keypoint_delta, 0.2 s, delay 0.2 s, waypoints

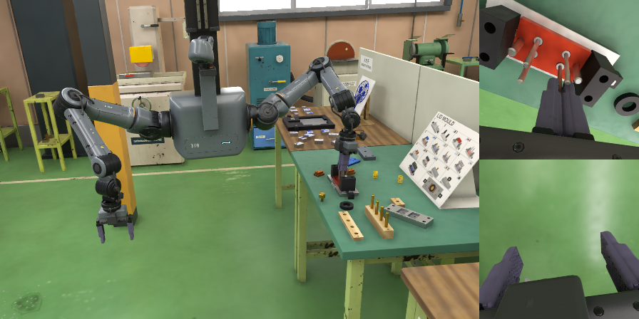R -491 792 1296, 0 100 0, -99 0 -15, 94. L 401 656 1554, -12 99 -4, 32 0 -95, 5. Base. Camera 1574, -2 36 93, 100 4 0

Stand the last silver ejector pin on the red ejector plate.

R500500500 L500503500504499490497499511 B500500500
